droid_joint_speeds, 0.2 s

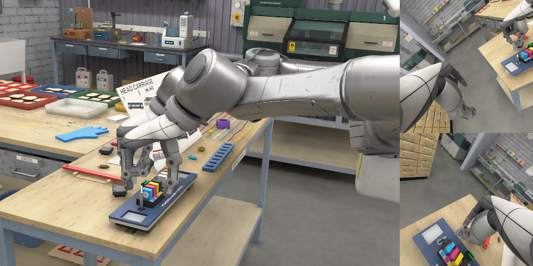R joints 97 5 -82 77 59 -66 74, 629 293 148, 1 0 -100, 88 47 1, 3, tips 16 36 134, 17 63 135, 7 48 69, -11 46 61. L joints 74 128 -79 141 73 -50 57, 433 511 229, 0 0 -100, -97 -24 0, 37, tips 13 -14 134, 16 -88 136, 7 -47 80, -11 -43 71. Torso joints 687. Base. Camera 54 1060 551, 43 -85 -31, -88 -47 5

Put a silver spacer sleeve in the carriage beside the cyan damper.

[0.09, 0.02, 0.07, 0.30, -0.01, -0.21, 0.23, 1.00, 0.005, 0.017, -0.006, 0.008, -0.016, -0.006, 0.000, 0.000, 0.000, 0.000, 0.000, 0.000, 0.00, -0.01, 0.01, -0.01, 0.02, -0.01, 0.00, 0.64, 0.000, 0.000, 0.000, 0.000, 0.000, 0.000, 0.000, 0.000, 0.000, 0.000, 0.000, 0.000, -0.004, 0.000, 0.000, 0.00]
